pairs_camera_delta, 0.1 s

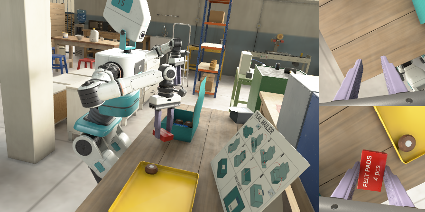R 16 116 1099, -6 96 27, -79 12 -61, 49. L 118 -151 1735, 5 97 23, -52 23 -82, 40. Base. Camera 579, 9 -94 -32

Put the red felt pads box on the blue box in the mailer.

R: position x=+20 y=-28 z=+59 rotation rx=+1.4 ry=-10.1 rz=-3.1 grip=-6 | L: position x=+0 y=+0 z=+0 rotation rx=-0.1 ry=+0.0 rz=+0.0 | base forward=+0 left=+0 turn_left=+0.0
